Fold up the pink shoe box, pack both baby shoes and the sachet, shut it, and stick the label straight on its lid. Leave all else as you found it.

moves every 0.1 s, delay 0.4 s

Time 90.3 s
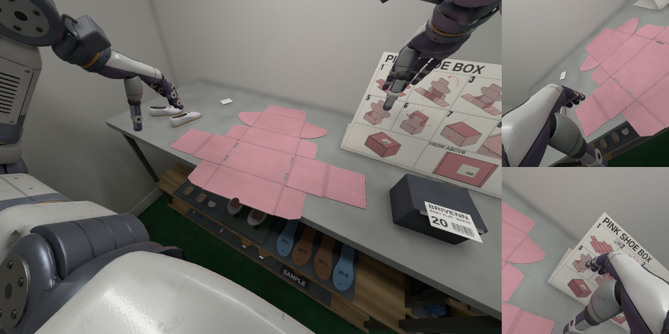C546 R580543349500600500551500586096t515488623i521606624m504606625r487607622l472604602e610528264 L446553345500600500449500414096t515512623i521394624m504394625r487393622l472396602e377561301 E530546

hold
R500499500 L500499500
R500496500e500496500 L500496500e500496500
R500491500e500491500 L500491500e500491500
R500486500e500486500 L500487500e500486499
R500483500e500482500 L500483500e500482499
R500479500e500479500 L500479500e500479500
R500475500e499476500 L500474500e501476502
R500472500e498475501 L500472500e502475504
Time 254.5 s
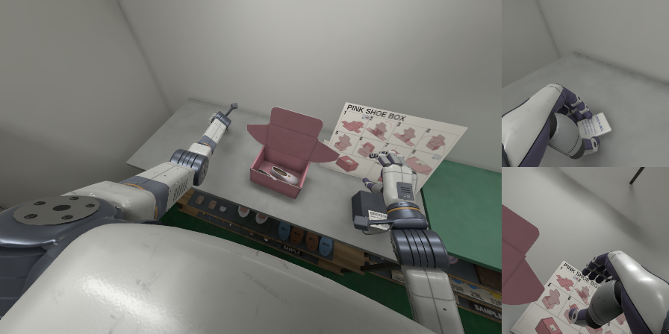C555 R589605321511562577513422561060t515509624i521584625m504584625r488585622l472587610e591624192 L460668438520590538573512433033t515483625i521440625m504430625r488431622l472410609e454607324 E521556

Lt500498500i500503500r500509499
Lt500493499i500501499m500501500
Lt500488498i500502498m500502499r500502499
Lt500488498i500503498m500503499r500502499
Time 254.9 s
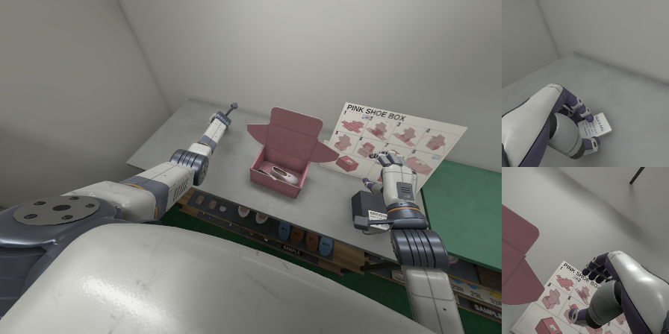C555 R589605321511562577513422561060t515509624i521584625m504584625r488585622l472587610e591624192 L460667438520590538573512433031t515483625i521446626m504430625r488434622l472410609e454607324 E521556

Lt500489499i500504499m500503500
Lt499496499i500501500m500502500r500502500
Lt499496499
Lt498497499i500501500m500503499r500501499
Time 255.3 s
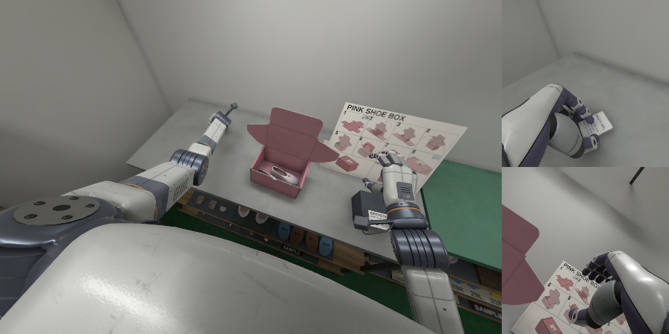C555 R589605321511562577513422561060t515509624i521584625m504584625r488585622l472587610e590625192 L460667438520590538573512433023t516478624i521449624m504431625r487437622l472410609e454607324 E521556

L500504500t498502500i500492502m500498500r500495500
L500503500t498512501i500481503m500489501r500484501
L500502500t498519501i500464501m500486501r499478501
L500501499t498521501i500471500m500484500r500482500
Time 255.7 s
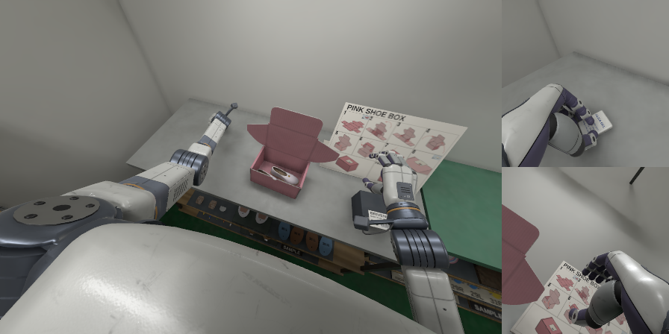C555 R589605321511562577513422561060t515509624i521584625m504584625r488585622l472587610e591625192 L460667438520590538574512433018t517474623i521451624m504432625r487437622l472410609e454607324 E521556

L500500500i500481499r500488499
L500498500t500504500r501492499
L500497500t500502500r500497499
L500496500t500500501
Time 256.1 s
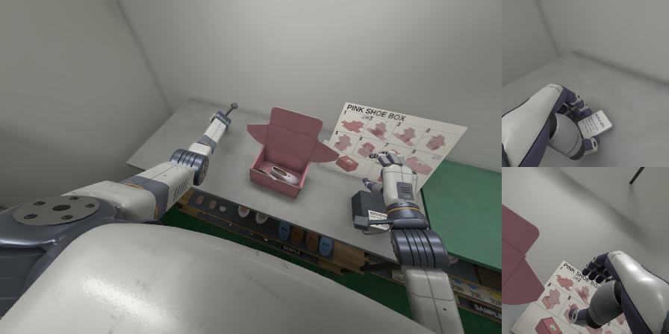C555 R589605320511563577513422561060t515509624i521584625m504584625r488585622l472587610e590624192 L460668438520591537574511433056t515490624i521420626m504418626r487418622l472410609e454607324 E521556

L499495500t500499500r500501500
L499493500t500499500
L500493500
L500494500
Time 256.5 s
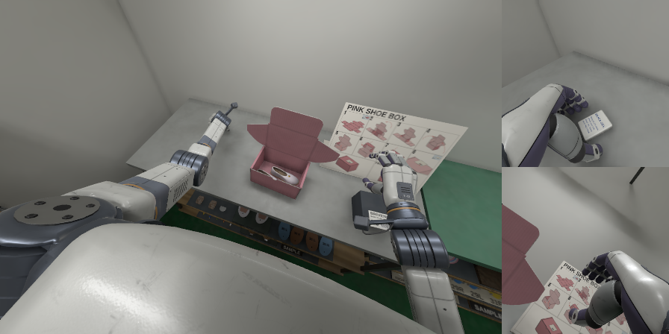C555 R589605320511562577513422561060t515509624i521584625m504584625r488585622l472587610e591624192 L460667438520591537574511433067t515495624i521413626m504413625r487411621l472410609e454608323 E521556

L500496500
hold
hold
hold
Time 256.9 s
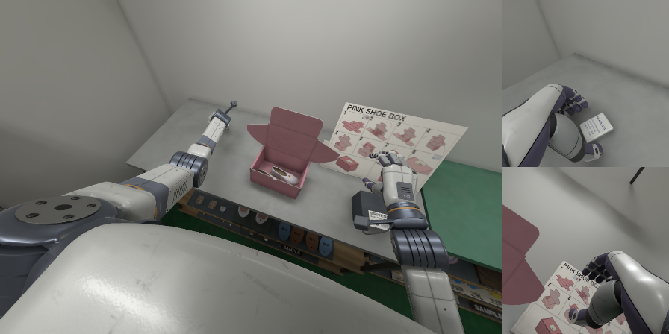C555 R589605320511562577513422561060t515509624i521584625m504584625r488585622l472587610e591624192 L460664438520591537574511433066t515494624i521413626m504413625r488412621l472410609e453609323 E521556

R500501500
R500503500 L500499500e497502501
R500506500e500506500 Le497506500
R500509500e501510500 Le497511499
R500512500e501513500 Le498515499
R500515500e501516500 Le497517499
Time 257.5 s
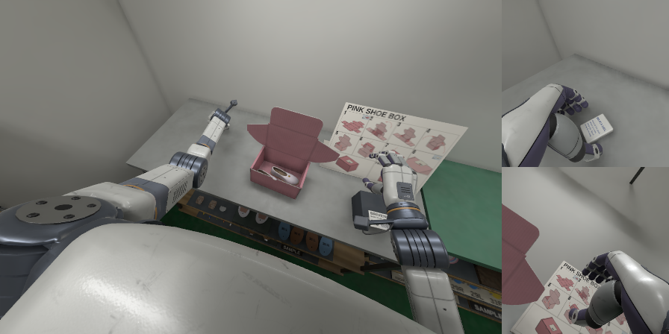C555 R589605320511562577513422561060t515509624i521584625m504584625r488585622l472587610e590625192 L460664438520591537574511433066t515494624i521413626m504413625r488412621l472410609e453609323 E521556

R500517500e500518500 Le498520499
R500519500e500520500 Le498521499
R500521500e500522500 Le498522500
R500523500e500522500 Le498522501
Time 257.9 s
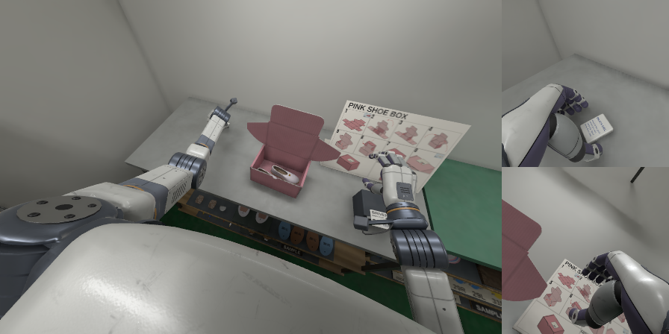C555 R589605320511563577513422561060t515509624i521584625m504584625r488585622l472587610e590624192 L460661438520591537574511433066t515494624i521413626m504413625r488412621l472410609e452609322 E521556

R500524500e499523500 Le498521501
R500524500e499523499 Le499521502
R500524500e499523500 Le499520502
R500523500e500522500 Le499520502
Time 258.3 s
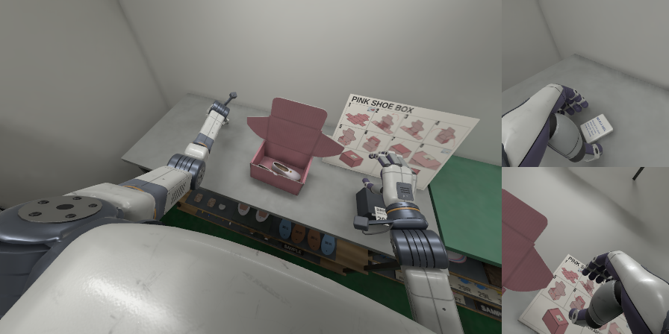C555 R589605320511562577513422561060t515509624i521584625m504584625r488585622l472587610e590625192 L460653438520591537574511433066t515494624i521413626m504413625r488412621l472410609e451610322 E521556

R500522500e501522500 Le499519503
R500521500e502522501 Le500519503
R500518500e503522502 Le500519504
R500516500e502520502 Le500516504
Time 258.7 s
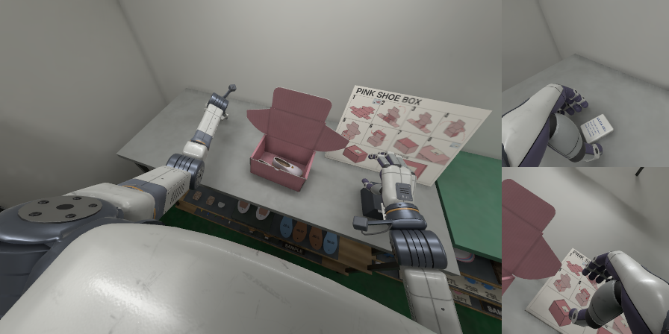C555 R589606320511562577513422561060t515509624i521584625m504584625r488585622l472587610e590626192 L460644438520591537574511433066t515494624i521413626m504413625r488412621l472410609e450611322 E521556

R500513500e501515501 Le500512503
R500510500e500510500 L500501500e500508502
R500507500e500507500 Le500505502
R500504500
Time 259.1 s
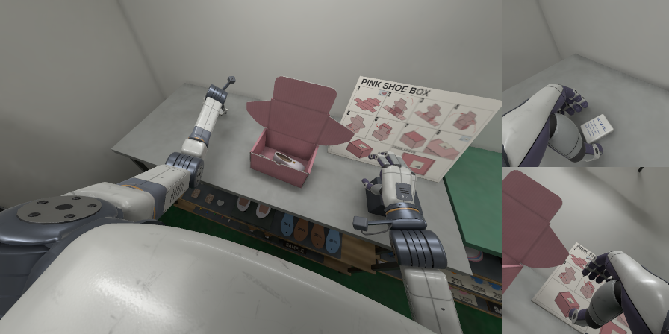C555 R589606320511563577513422561060t515509624i521584625m504584625r488585622l472587610e590625192 L460636438520591537574511433066t515494624i521413626m504413625r488412621l472410609e450609323 E521556

R500502500
hold
L500501500
hold
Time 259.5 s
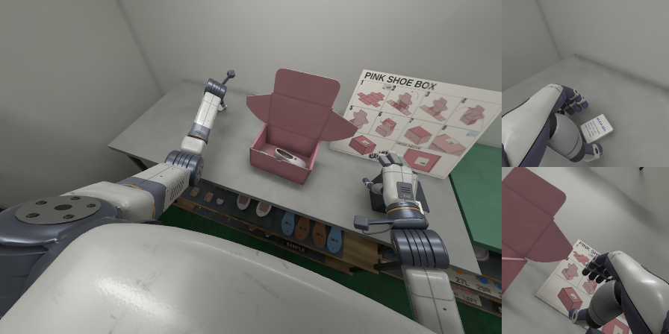C555 R589605321511562577513422561060t515509624i521584625m504584625r488585622l472587610e591625192 L460631438520591537574511433066t515494624i521413626m504413625r488412621l472410609e450608324 E521556

hold
L502502502495498503500
L504505505489496506500
L507506507485494508500
L507508507484494508500
L505508505488496507500
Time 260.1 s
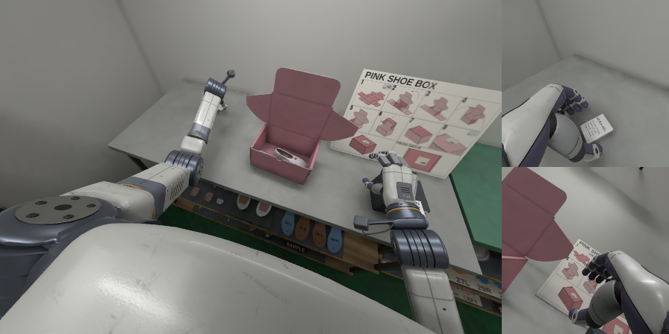C555 R589605320511562577513422561060t515509624i521584625m504584625r488585622l472587610e590625192 L460631438520591537574511433066t515494624i521413626m504413625r488412621l472410609e450608324 E521556

L502508503492497504500
L501506501496499502500
hold
hold
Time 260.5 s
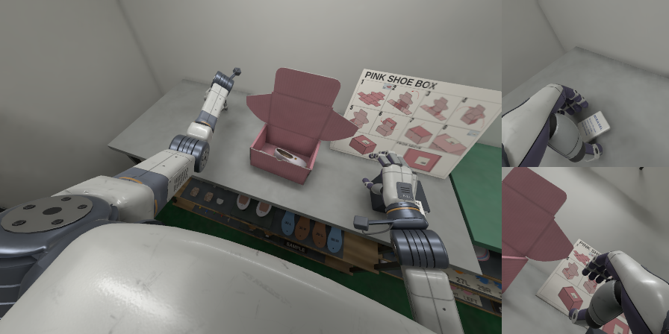C555 R589605320511563577513422561060t515509624i521584625m504584625r488585622l472587610e590625192 L462634440510597522577507437066t515494624i521413626m504413625r488412621l472410609e457596332 E521556

hold
hold
hold
L499502500
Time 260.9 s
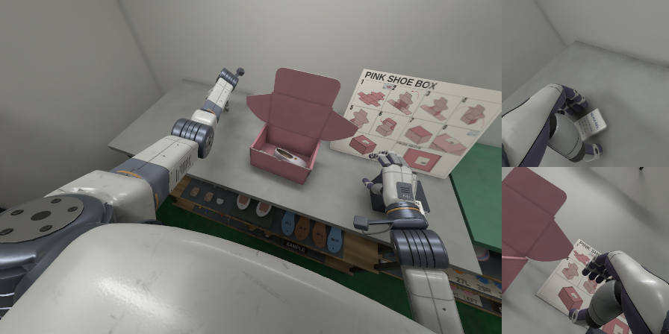C555 R589605321511562577513422561060t515509624i521584625m504584625r488585622l472587610e590625192 L462636440506599515578505438066t515494624i521413626m504413625r488412621l472410609e460588336 E521556

hold
hold
L500502500
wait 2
Lt500495500i500504500m500505500r500505500l500504500
hold
Lt500495500i500504500m500505500r500505500l500504500
Lt500495500i500504500m500505500r500505500l500505500
Lt500495500i500505500m500505500r500505500l500505500
Lt500495500i500505500m500505500r500505500l500505500
